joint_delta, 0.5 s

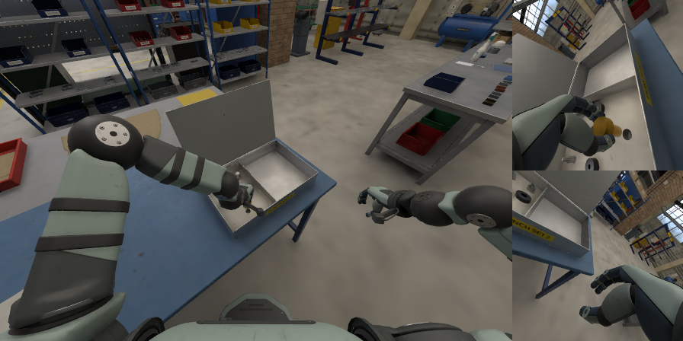R joints 164 91 32 135 75 16 -47, 401 -349 200, 1 0 -100, 100 -1 1, 31, tips 12 17 105, 20 61 105, 6 61 105, -8 34 55. L joints 118 8 45 115 41 26 -5, 478 32 107, 0 1 -100, -97 25 0, 27, tips 13 -19 104, 20 -58 105, 5 -59 105, -8 -36 47. Torso joints 804. Base. Head 0 49. Camera 132 -2 685, 66 0 -75, 0 -100 0

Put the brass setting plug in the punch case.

R500501500501501500500499t500500500i500500500r500500500 L463488481484481532491486t501486496i499506498m500507497r500501500 B500500500
